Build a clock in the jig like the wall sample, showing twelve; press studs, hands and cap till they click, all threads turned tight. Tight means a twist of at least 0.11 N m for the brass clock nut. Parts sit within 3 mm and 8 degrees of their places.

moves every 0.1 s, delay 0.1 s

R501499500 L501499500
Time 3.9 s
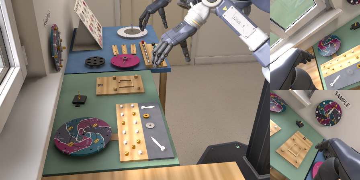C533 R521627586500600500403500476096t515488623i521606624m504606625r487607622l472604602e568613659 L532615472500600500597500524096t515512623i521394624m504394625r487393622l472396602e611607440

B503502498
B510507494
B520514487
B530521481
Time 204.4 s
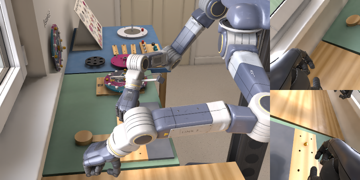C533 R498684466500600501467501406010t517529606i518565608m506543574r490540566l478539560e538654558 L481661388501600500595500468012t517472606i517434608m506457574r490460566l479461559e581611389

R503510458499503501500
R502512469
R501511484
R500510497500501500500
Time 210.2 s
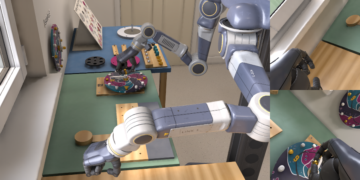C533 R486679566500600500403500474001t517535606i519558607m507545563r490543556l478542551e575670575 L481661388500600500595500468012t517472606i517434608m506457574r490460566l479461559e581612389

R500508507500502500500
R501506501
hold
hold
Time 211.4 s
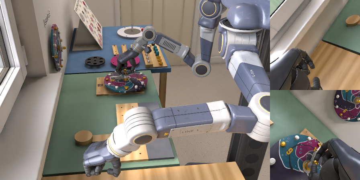C533 R486683570495600501403496477001t519535606i518558608m507545563r490543556l478542551e580670572 L481661388501600500595500468012t517472606i517434608m506457574r490460566l479461559e581612389

R501502500
hold
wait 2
R501501500
R501502500
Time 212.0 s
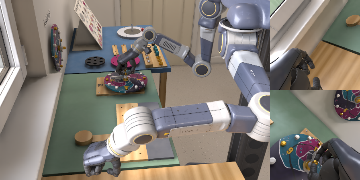C533 R486684570495600501403496477001t520535606i518558608m507545563r490543556l478542551e580670572 L481661388500600500595500468012t517472606i517434608m506457574r490460566l479461559e581612389

R501506500
R501510500
R501514500t500518490
R501517500
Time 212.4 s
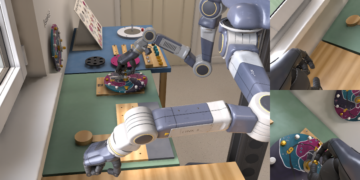C533 R485685570494600501403494477000t521537604i519558606m507545563r490543556l478542551e581670571 L482661388500600501595500468012t517472606i517434608m506457574r490460566l479461559e581612389

R502516501
R502515501i503484492
R501511501
R501507501
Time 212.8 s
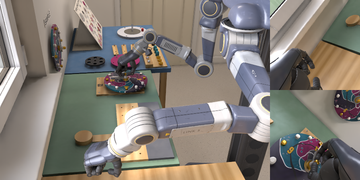C533 R485685570493600500403493477000t520537603i519558605m507545563r490543556l478542551e582670571 L482661388500600501595500468012t517472606i517434608m506457574r490460566l479461559e581612389

R502503501
R502500500t500512495i502487494
R501500500t500504498i501495498
Rt501499500i500500499
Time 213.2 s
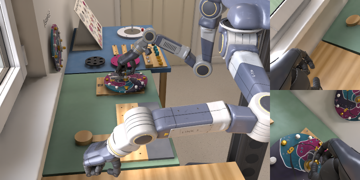C533 R486685570495600500403495477000t519537604i520557607m507545563r490543556l478542551e581670571 L481661388501600500595500468012t517472606i517434608m506457574r490460566l479461559e581612389

Rt501497501i499504500
Rt501496501i499505500
Rt500496500i499505500
Rt498493502i498506501m500499505r500500503l500498504
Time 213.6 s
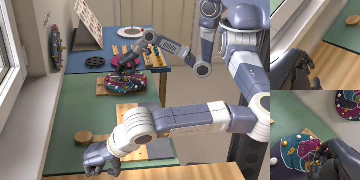C533 R486685570495600501403496477003t521534604i519561606m507545563r490543556l478542551e581670571 L481661388500600500595500468012t517472606i517434608m506457574r490460566l479461559e581612389

Rt497492503m500498507r500499504l500499503
Rt497493502i499503501m500499509r500497505l501498506
Rt499498501r500498505l500500503
Rm500501504r500499505l500500503
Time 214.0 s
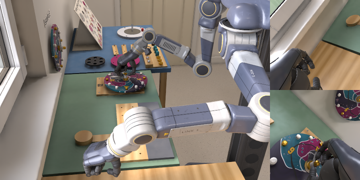C533 R486685570495600501403496477013t518526607i517566607m507543571r490541561l478540556e581670571 L481661388500600500595500468012t517472606i517434608m506457574r490460566l479461559e581612389

Rt500501500l500500502
Ri500501500r500500502
Rm500500501r500500502
Rr500500501l501500501
R501499501
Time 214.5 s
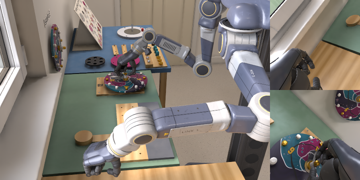C533 R486685570495600501403496477013t518527607i517567607m507544574r490540566l478540558e581670571 L481661388500600501595500468012t517472606i517434608m506457574r490460566l479461559e581612389

R501497502500499498500l500499501
R500495503499499496500l500499501
R500496502
R501498501500500498500
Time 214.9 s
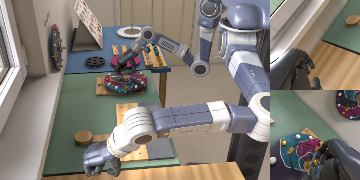C533 R485684570499600500403499476013t518527607i517567607m507544574r490540566l479539560e578670573 L481661388501600500595500468012t517472606i517434608m506457574r490460566l479461559e581612389

R501499501500500499500
Rt500504500i500496501
Rt500505500
Ri501495500
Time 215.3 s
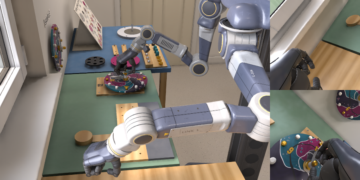C533 R486683570500600500403500476009t518530607i517564608m507544574r490540566l479539560e577670574 L481661388500600501595500468012t517472606i517434608m506457574r490460566l479461559e581612389

Ri501494500
Rt500501500i501494500
Rt500502500i500495500
Rt500503500i501494500
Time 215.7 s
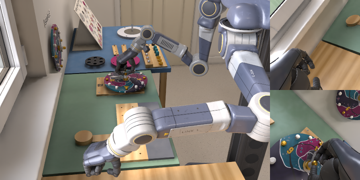C533 R486683570500600500403500476004t518532607i518559608m507544574r490540566l479539560e577670574 L481661388500600500595500468012t517472606i517434608m506457574r490460566l479461559e581612389

Rt500501499i500499499
Rt500505497i501493496m500500499r500500499l500500499
Rt501512493i502487491m500500497r500500497l501500497
Rt502517490i504483488
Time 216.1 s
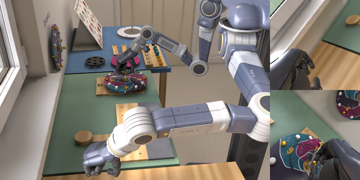C533 R485683570500600500403500476001t517534606i520557608m507544573r490540565l479539559e577670574 L481661388501600500595500468012t517472606i517434608m506457574r490460566l479461559e581612389

Rm500500497r500500497l501501497
Rt503518490i501482488m500500497r500500497l501500497
Rm500500497r500500497l500500498
Rm500500497r500500497l500500498
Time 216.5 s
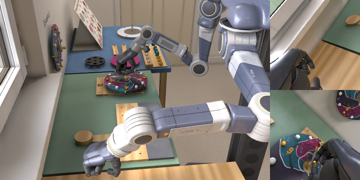C533 R486683570500600500403500476001t517534606i518557609m507544569r490540561l479539555e577670574 L481661388500600501595500468012t517472606i517434608m506457574r490460566l479461559e581612389

Rm500500497r500500497l500500498
hold
Rm500500497r500501498l500501498
hold
R501502501
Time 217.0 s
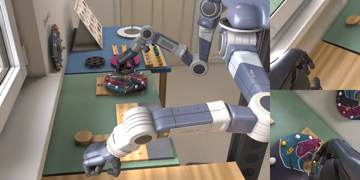C533 R486683570500600500403500476001t517534606i518557609m507544565r491540558l479540552e577670574 L481661388500600500595500468012t517472606i517434608m506457574r490460566l479461559e581612389

R501506501m500501498r499501499l500501499
R501512501
R501518501
R501522501r500502499
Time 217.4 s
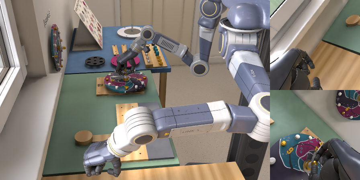C533 R485684570499600500403499476002t517534606i518557608m507545563r490541557l478541551e578670573 L482661388500600501595500468012t517472606i517434608m506457574r490460566l479461559e581611389

R501522501
R501520500
R501515500
R501510500
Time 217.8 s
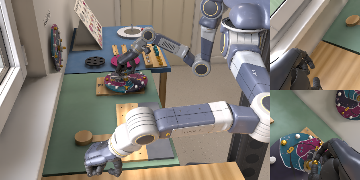C533 R486685571497600500403497477002t518534604i519558606m507545563r490543556l478541551e579670573 L482661388500600501595500468012t517472606i517434608m506457574r490460566l479461559e581612389

R501505500
R501500500t501513494i503486493
R501500500t500505498i501495498
Rt500499499i500501499
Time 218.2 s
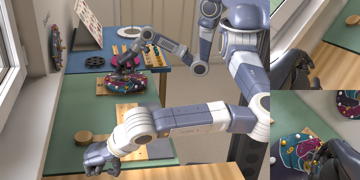C533 R485684570500600500403500476002t518534606i518557607m507545563r490543556l478541551e577670573 L481661388501600500595500468012t517472606i517434608m506457574r490460566l479461559e581612389

Rt500498499i500503499
Rt500496499i500504499
Rt500495501i499504500
Rt500494501i499506500m500499505r500498503l500500503
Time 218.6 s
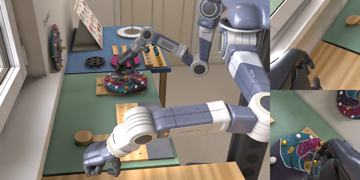C533 R486684570500600500403500476007t518531605i518561606m507545563r490543556l478541551e578670573 L481661388501600500595500468012t517472606i517434608m506457574r490460566l479461559e581612389

Rt500497501i499505501m500498507r500498506l500499503
Rm500499509r500499504l501498506
Ri500502501r500500502l500499503
Rm500501504r500500502l500500503
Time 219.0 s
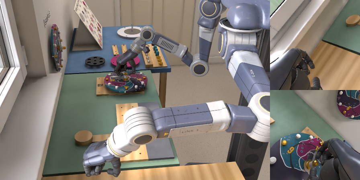C533 R486684570500600500403500476013t518527606i517566607m507543571r490541561l479540556e578670573 L481661388500600500595500468012t517472606i517434608m506457574r490460566l479461559e581612389

Rl500500502
Rr500500502
Rr500500502l500500502
Rr500500502
R501499501r500500502l501500501 L501499503t501496500i501504500
R501493501 L502501512i501505500
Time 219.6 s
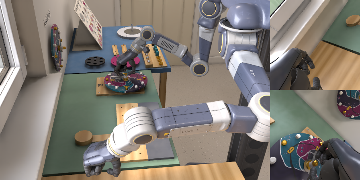C533 R486684570500600500403500476013t518527606i518567608m507544574r490541564l478540559e578670573 L481661388500600501595500468012t517472606i517434608m506457574r490460566l479461559e581612389

R501488501r500499501e495498508 L503503524499501500500i500505500
R501490502r500499501 L504505539499502500500t500498500i500505500
R501495503t500504500i500496500 L505506551500503500500t500498500i501505500e500499500
R501497504500501500500i500495500 L505507556500503499500t500498500i501505500e496496499
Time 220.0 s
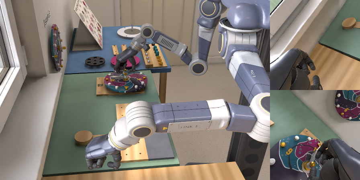C533 R486681571500600500403500476013t518527606i518567608m507544574r490540566l479540559e576669575 L482663401501600500594499466004t518468606i518440608m506457574r490460566l479461559e583612389

R501498506t500504500 L505506556499503499500t500497500i501505500
R500498508500501499500i501495500 L505505557500504499500t500497500i500505500
R500498509500501499500t500502500i501495500 L505505557500504499500t500497500i500505500e483499501
R500499510500502499500t500502500i501495500 L505505557500503499500t500497500e478498502
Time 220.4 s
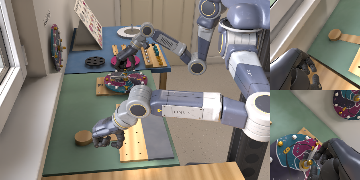C533 R485680573501600500402501478006t518532606i518561608m507544574r490540566l479540559e574669577 L483666425502600499592498461000t518465606i519446608m506457574r490460566l479461559e577611389

R501499511500502499500t500503500i501495500 L505504557500503500500t500497500e475501504
R501499512500502499500t500503500i500495500 L506504556500503500500t500497500e471504507
R500500512500502499500t500503500i500495500 L505504556500503499500t500496500e467506509
R500500512500502499500t500503500i500496500 L505505556500503499500t500496500e463508513
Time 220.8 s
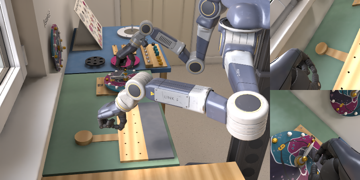C533 R485679578502600500402503481000t518535606i519554608m507544574r490540566l479540559e573669578 L484668450503600499590497457000t518461606i519448608m506457574r490460566l479461559e565612391

R500500512500502499500t500503500 L505505556499503499500t500499499i501502499e460507516
R500500513500502499500t499503500m499500501 L505504556499503499500t500498498i501504497m500500497r500500498l500500498e460510519
R500501513501502499500t500504500 L505504556500503500500i500504498r500500497e460511524
R501501512501502499500t500504500 L505504556500503500500i500503498m500500497r500500497l500500497e460511528
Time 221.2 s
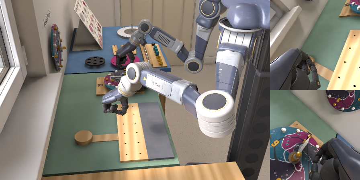C533 R484680583504600501401504484000t517538606i519552608m506544574r490540566l479540559e572668579 L484670474505600497588495453000t518460606i519449608m506457572r490460565l479461558e547616399

R501501512500502499500t500505500 L505505556500504499500m500500497r500500497e459509533
R500502512500503499500t500501499i500497498m500500499 L505505556500504499500r500499498l500499498e461509537
R500502511500503499500t501501498i501496498m500500497r500500498l500500498 L505505556500503500500i500502499e464508541
R501502511500502499500t501501498r500500497 L506506556500503500500t500498499r500499499e467507544
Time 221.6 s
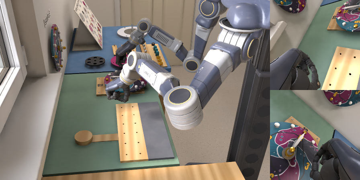C533 R484681588506600501401506487000t517540607i519552608m506544574r490540566l479540559e571668580 L485673499506600497585493448000t517460606i519449608m506457569r490459561l479460556e530620414

R501502510500501499500m500500497r500500497l500500497 L506506555500503500500e470506547
R500503508500501499500m500500497r500500497 L505507555500503500500e474506549
R500503507500501499500r500501498l500500498 L505508555499503500500e478505551
R501503506500501499500m500500498 L505509555500503499500e483504552
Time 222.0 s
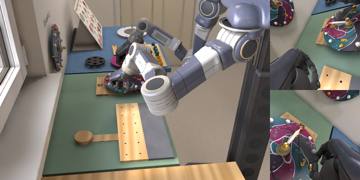C533 R484682592508600501401508489000t518539606i520551608m506544570r490540562l479540556e570668582 L486676523506600496583492444000t517460606i519449608m506457569r490459561l478460555e517622435

R501503504500501500500r500501499 L505511552500503499500t500499499e488503549
R501503502t500502499i500498499 L505515543500503500500i500501499e493504542
R501503500 L504517531
R501505499 L502514515501501501500
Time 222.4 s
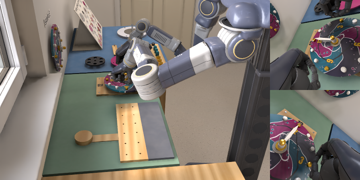C533 R484684594508600500401508491000t518539606i519551608m506544568r490541561l479540555e570668581 L487682544508600494580490441000t517461606i519449608m506457569r490459561l478460555e513624453

R501507499i500499499 L501510503
R501505499 L501506498
L500501498500500500500
hold
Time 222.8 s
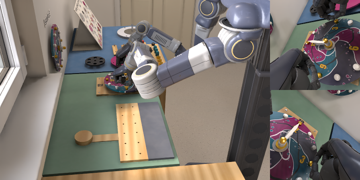C533 R484686594508600501401508491000t518539606i519551608m506544568r490541561l479540555e571668581 L487686546507600495580491440000t517461606i519449608m506457569r490459561l478460555e514626454

L501499500
Li500502499
hold
R501499498 L501499498
hold
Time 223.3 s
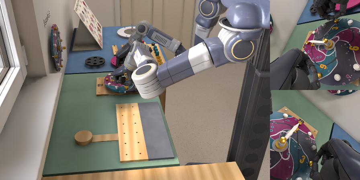C533 R484686594508600500401508491000t518540606i519551608m506544568r490541561l479540555e571668581 L487686546507600495580491440000t517461606i519449607m506457569r490459561l478460555e514626454

R501499498 L501500498
hold
hold
hold
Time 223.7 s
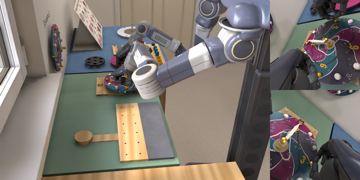C533 R484686594508600501401508491000t518540606i519551608m506544568r490541561l479540555e571668580 L487686546507600495580491440000t517461606i519449607m506457569r490459561l478460555e514626454

R500502499501500499500 L502503500
R499506500 L502507500
R500506500 L502507499
R501503499 L502503499
R500501498t500501499 L503501499
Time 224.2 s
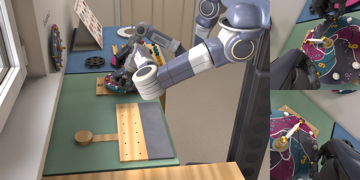C533 R483688594509600501401509491000t518540606i519551607m506544568r490541561l479540555e571668580 L488688546507600495580491440000t517461606i519449607m506457569r490459561l478460555e514627454

R498501498 L504501499
R498501498 L505500499
R498500498 L505500499
R499500499t501508496i501494496 L504501499
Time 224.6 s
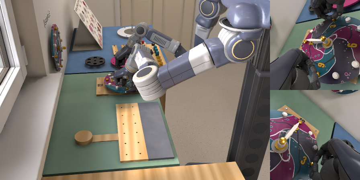C533 R482688594509600501401509491000t517539606i519551607m506544568r490541561l479540555e571668581 L489688546507600495580491440000t517461606i519449607m506457569r490459561l478460555e514627454

Rt502515491i503488491m500500499r499501499l500501499
R501498499t503518489i504485489m500500497r499501497l500501498 L502499499
R501496499 L501497500
R501494500i504484489m500500497r500501497l501501498 L501494500
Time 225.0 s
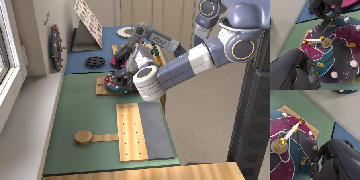C533 R482688593509600501401509491000t517540606i519550607m506544566r490542559l478541554e570668581 L490688546507600495580491440000t517461606i519449607m506457569r490459561l478460555e514627454

R501492500m500501497l500501498 L501492499
Rr500501498l500501498 L501494499
R501497499t503518488
Rt502516490i503487490m500501498r500501498l500501498
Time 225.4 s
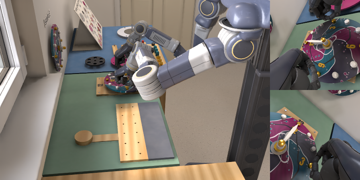C533 R482686593509600501401509491000t517540606i519550607m506545563r490543557l478542551e570668581 L490686546507600495580491440000t517461606i519449607m506457569r490459561l478460555e514627454

Rt502511493i503491493m500501497r500501498
R500498499t501506496i501495496r500501498l500501498 L501499499
R500493499t500501498i500500499m500501498r500501498l500501498 L501493499
R501486500t500499499i500501500m500500501r500500499l500499500 L500486499e496491499
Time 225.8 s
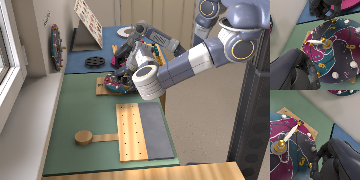C533 R482686593509600501401509491000t517540606i519550607m506546560r490544554l478543549e569667582 L490686546507600495580491440000t517461606i519449607m506457569r490459561l478460555e514626454

R502475500t499492505i499508505m500499504r500499502l500499501 L501475499t500505505i499494504m500500501r500500501l501501501e494486499
R502466501t498479511i497521509m500498508r500496505l502497505 L502466498t498519511i497480509m500500502r500501503l500500502e493482498
R505456505t497470512i496534512m500498511r500497511l501497507 L506456494t497528512i496467512m500499504r500501505l500500503
R510451512t497478508i497529508m500499507 L512451488t497522508i497471508l500500502
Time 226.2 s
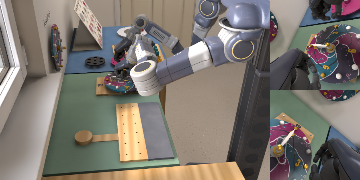C533 R482674594509600501401509491013t516526614i517565615m506544566r490541557l478541552e563665587 L490674546507600495580491440010t516472614i517436615m506457570r490460563l479460557e511619452

R517454521t498485503i499516503m500500506 L520453481t498516503m500500503
R521461527r500500502l500500502 L525460476i500495500l500501501e498483481
R519472525r500500501 L524472477t499504500e500488482
R515483519t500499500r500500501l501500502 L519484481m500500501e501493486
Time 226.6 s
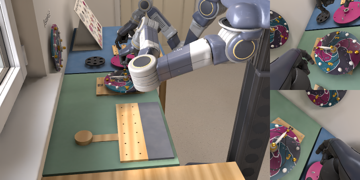C533 R489655604508600501401509491044t513507619i515587620m506544574r490540565l478539557e557660595 L498655538507600495580492440042t514492619i515414620m506456574r490460566l478461559e511613445

R508492510t502500500 L510493489l501500501
R503497503t502501500i500499500l501500502 L504498496t502500500
Rt501501500
Rl500500501
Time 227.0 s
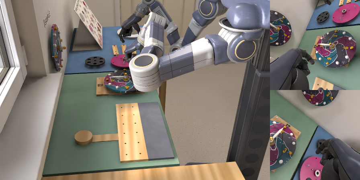C533 R492652608509600501401509491044t515507619i515587620m506544574r490540566l479539559e557659597 L502652534507600495580491440042t514493619i515414620m506456574r490460566l479461560e511612443

hold
hold
hold
hold
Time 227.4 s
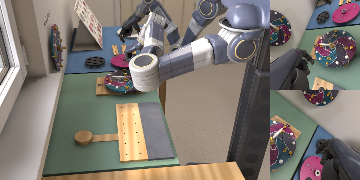C533 R492652608509600501401509491043t515507619i515587620m506544574r490540566l479539560e557659597 L502652534507600495580491440042t515493619i515414620m506456574r490460566l479461560e511612443

hold
hold
hold
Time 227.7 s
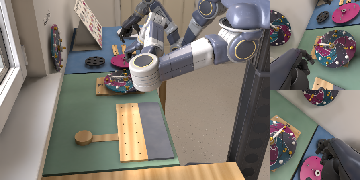C533 R492652608509600501401509491043t515507619i515587620m506544574r490540566l479539560e557659597 L502652534507600495580491440042t515493619i515414620m506456574r490460566l479461560e511612443

L501499499
done
